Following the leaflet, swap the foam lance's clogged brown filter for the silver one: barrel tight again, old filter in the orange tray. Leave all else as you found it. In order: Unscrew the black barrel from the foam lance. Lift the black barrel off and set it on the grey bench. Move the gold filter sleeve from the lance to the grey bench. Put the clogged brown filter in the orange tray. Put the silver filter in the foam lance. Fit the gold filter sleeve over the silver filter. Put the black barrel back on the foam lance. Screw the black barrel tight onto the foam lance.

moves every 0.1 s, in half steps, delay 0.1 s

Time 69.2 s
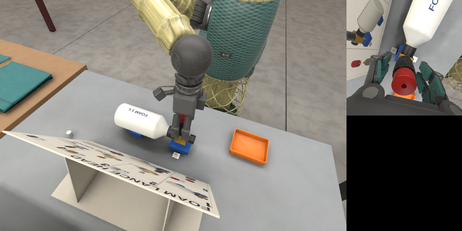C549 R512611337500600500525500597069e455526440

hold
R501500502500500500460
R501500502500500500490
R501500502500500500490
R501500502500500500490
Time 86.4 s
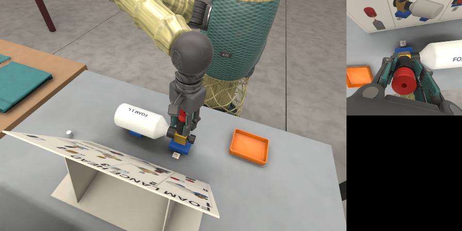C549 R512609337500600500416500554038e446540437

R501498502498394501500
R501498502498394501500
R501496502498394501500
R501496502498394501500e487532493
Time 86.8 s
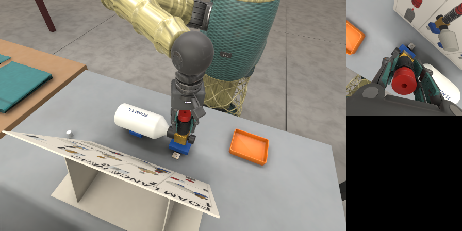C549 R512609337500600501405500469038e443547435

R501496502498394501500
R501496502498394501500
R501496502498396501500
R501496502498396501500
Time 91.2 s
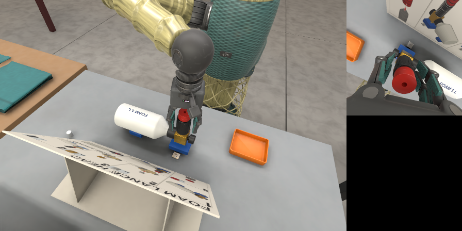C549 R512609337500600500409500541057e446541437

R501498502500606500500
R500498500500606500500
R502500499500604500500e518470509
R500500500500604500500
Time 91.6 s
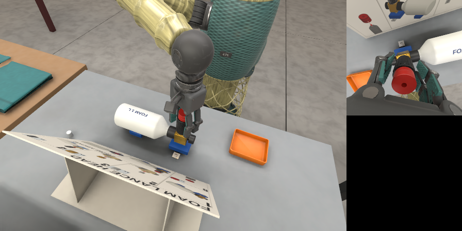C549 R512608337500600500456500590057e450534438

R500500500500606500500
R500498500500608500500
R503500500498598501500
R501500502498580501500
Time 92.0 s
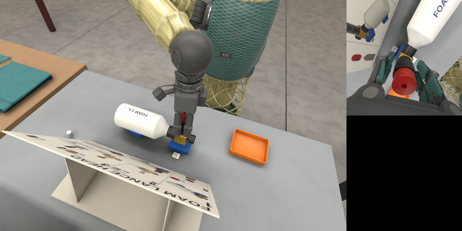C549 R512609337500600500540500592057e456525440

R500498500500548500500
R500498500500518500500
R500500500
R500500500500500500460
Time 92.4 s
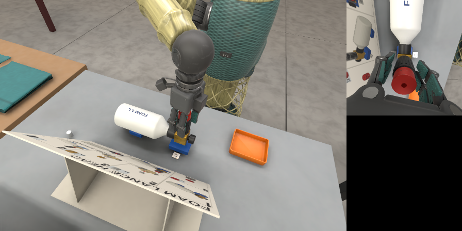C549 R512609337500600500559500580057e458522441

R500500500500498500460
R501500502500498500460
R501500502500500500460e493506498
R500500500500496500490
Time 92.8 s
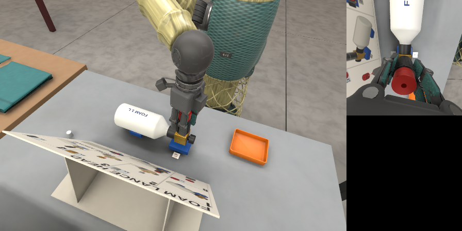C549 R512609337500600500559500581039e457523441

R500500500500472500490
R500500500500442500490
R501498502500414500500
R501498502500398500500
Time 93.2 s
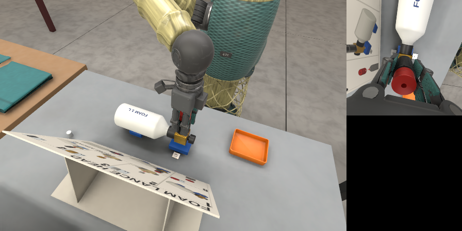C549 R512609337500600500532500595039e453527440

R501498502500394500500
R501498502500394500500
R501496502501394502500
R501496502501394502500e480540491
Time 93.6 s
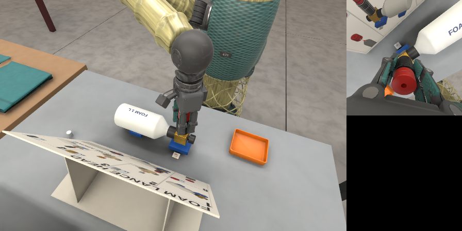C549 R512608337500600500455500589039e448535438

R501496502500394500500
R501496502500396500500
R501494502500394500500
R501494502498394501500
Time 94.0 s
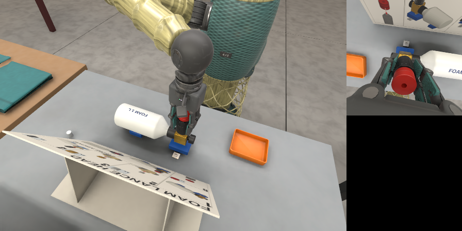C549 R512608337500600500405500531039e444543436

R501494502498396501500
R501494502498394501500
R501492502498400501500e491528492
R501492502498412501500
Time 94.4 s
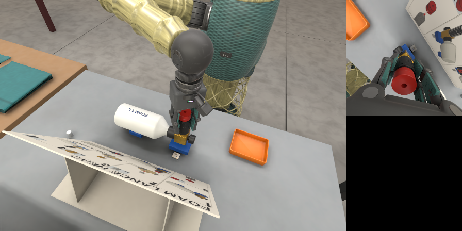C549 R512607337500600500415500447039e442549435

R500498500501436502500
R502502499500468500500
hold
R501500502500500500500
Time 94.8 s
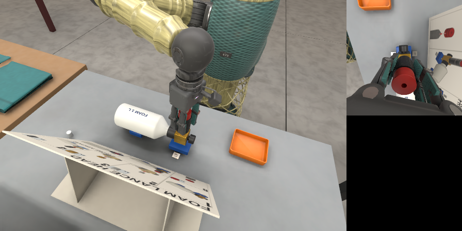C549 R512607337500600500435500424039e441551435

hold
R500490500
R500470500
R504452502500502500500
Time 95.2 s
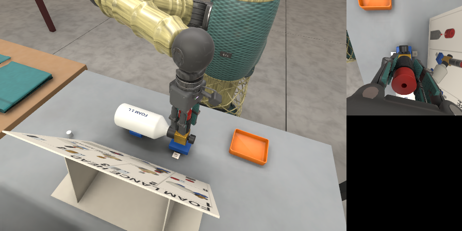C549 R512606337500600500434500425039e442550435

R508446504500510500500
R523456512500518500500
R550486529500524500500
R570518541501528502500
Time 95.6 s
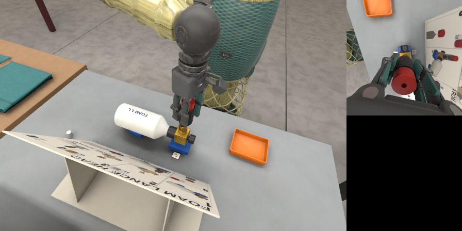C549 R515597340500600500428500431039e444545436

R577544544500530500500
R571562540502530499500e509508485
R559574535502532499500
R548582528502532499500
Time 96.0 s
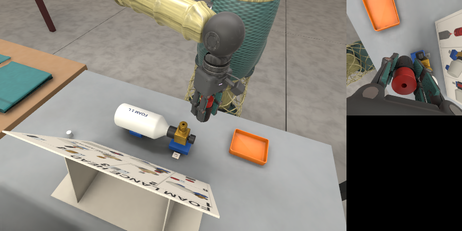C549 R531607348500600500414500449039e447544433

R539588523499530498500
R525582515499526498500
R511568507500520500500
R504550502500512500500
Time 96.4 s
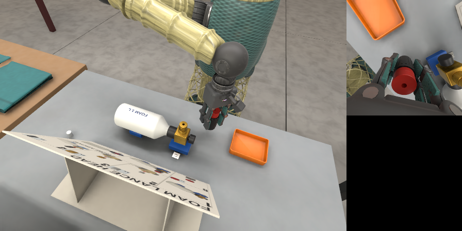C549 R538625353500600500405500469039e449548429

R501534502
R500520500499502498500
R500508500
hold
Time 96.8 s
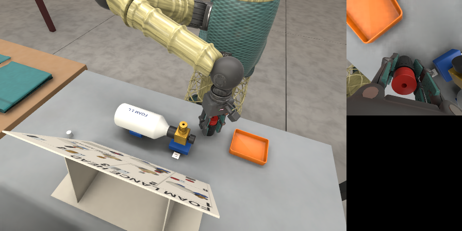C549 R538632353500600500404500473039e448550428

hold
R500502500500500500528
hold
hold
hold
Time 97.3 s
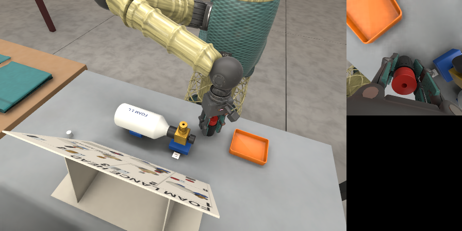C549 R538632353500600500404500473039e448550428

hold
hold
hold
hold
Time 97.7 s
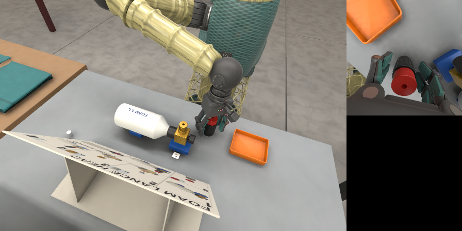C549 R538632353500600500404500473067e448550428

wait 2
R500474500e500496503
R500448500
R501430502493504498500
R502424499485508497483
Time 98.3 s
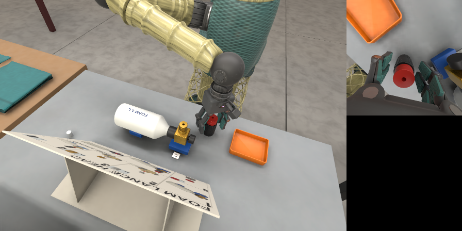C549 R538625353501600499404500473067e448547431

R495424494478512495500
R487432490472516494500
R473442483469516494500
R463448476468516495500
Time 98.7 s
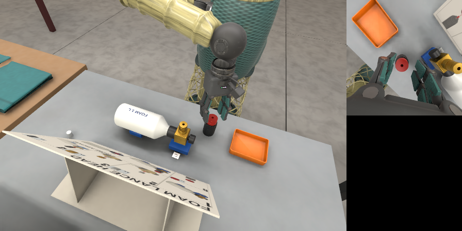C549 R536609351503598481402500483050e443540441

R456458471469516497500e467496545
R451466468469518497500
R447472466468518498500
R445474467469516500500
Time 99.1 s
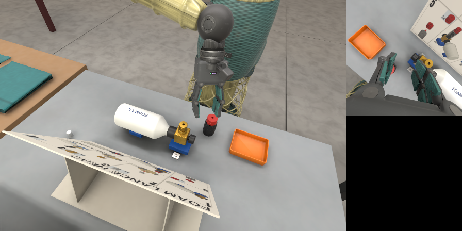C549 R524600343501590456400500497050e436539450

R447478466469516500500
R449486466470516501500
R459498474476512502500
R473506483481508502500
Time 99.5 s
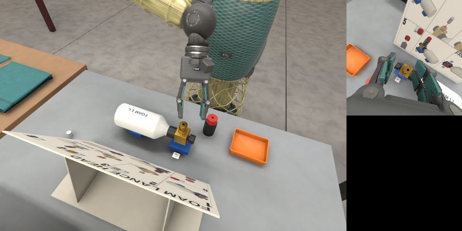C549 R514597337496579439400501507050e432540456

R488514492490506503500
R497514497
R502508499
hold
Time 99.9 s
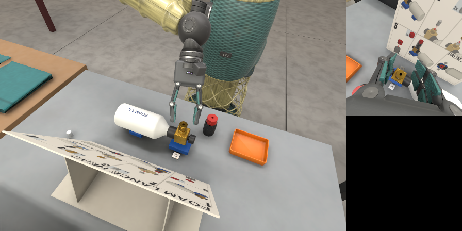C549 R512600336493575435401500511050e431541456

hold
hold
R501520502
R498538501
